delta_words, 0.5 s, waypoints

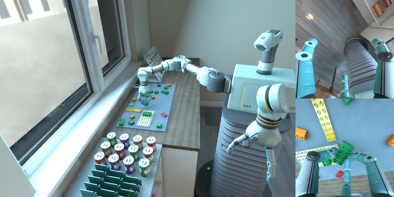R -70 761 1226, -1 100 -2, 84 1 54, 22, tips 0 -28 146, 6 13 140, -6 13 140. L 335 522 435, 0 100 0, -89 0 45, 142, tips 0 82 147, 71 -41 147, -71 -41 147. Base. Camera 841, -4 51 86, 100 7 0

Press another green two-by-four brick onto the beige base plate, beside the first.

R left 5 down 15 near 140 tipnear 2 ccw 40 tipleft 2 close 14t500527488i488484490m512484490 L left 1 tipaway 0 B500500500
